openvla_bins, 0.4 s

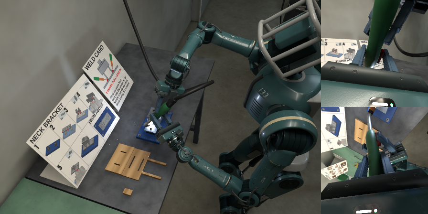R 5 13 1196, -33 84 43, 89 13 44, 34. L -15 30 1235, -55 -81 22, 74 -34 58, 43. Base. Camera 1117, -2 -69 -72

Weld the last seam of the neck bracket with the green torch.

131 129 127 128 128 128 56 130 129 128 128 128 128 88 128 128 128
